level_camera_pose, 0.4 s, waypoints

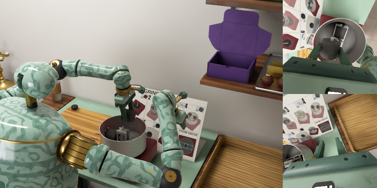R 145 845 1242, 33 82 46, 81 0 -59, 36. L -75 875 1377, 11 99 4, -44 8 -90, 55. Base. Camera 1133, -1 49 87, 100 2 0
R536711561533582546581500441036 L481719594511599504456508410055 B500500500

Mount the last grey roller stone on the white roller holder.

L487720582508600496455500411044
